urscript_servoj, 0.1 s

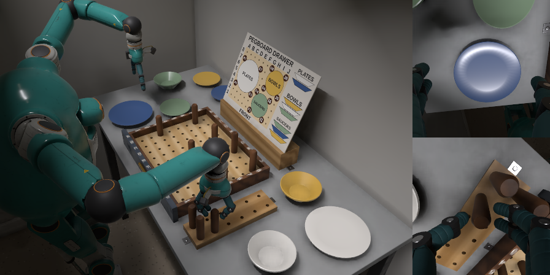R joints 65 86 -57 95 -85 87 66, 445 -435 107, -1 0 -100, -75 67 1, 32, tips 0 -25 146, 12 23 147, -12 25 147. L joints 94 92 -80 121 -77 83 -41, 374 316 166, 0 0 -100, 0 -100 0, 126, tips 0 75 145, 12 -74 147, -12 -74 147. Torso joints 481. Base. Camera 199 -1130 974, 24 74 -62, 95 -32 -2
servoj([1.1398, 1.5046, -0.9879, 1.6529, -1.4869, 1.5098, 1.1539]) # right
rq_move(190) # right
set_thumb([0.000, -0.025, 0.146]) # right
set_index([0.012, 0.023, 0.147]) # right
set_middle([-0.012, 0.025, 0.147]) # right
servoj([1.6460, 1.5977, -1.3892, 2.1148, -1.3364, 1.4538, -0.7073]) # left
rq_move(0) # left
set_thumb([0.000, 0.075, 0.145]) # left
set_index([0.012, -0.074, 0.147]) # left
set_middle([-0.012, -0.074, 0.147]) # left
set_torso([0.481])
set_base([0.000, 0.000, 0.0000])

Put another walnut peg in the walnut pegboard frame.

servoj([1.1400, 1.5051, -0.9875, 1.6541, -1.4873, 1.5100, 1.1553]) # right
rq_move(204) # right
set_thumb([0.000, -0.019, 0.146]) # right
set_index([0.012, 0.018, 0.147]) # right
set_middle([-0.012, 0.019, 0.147]) # right
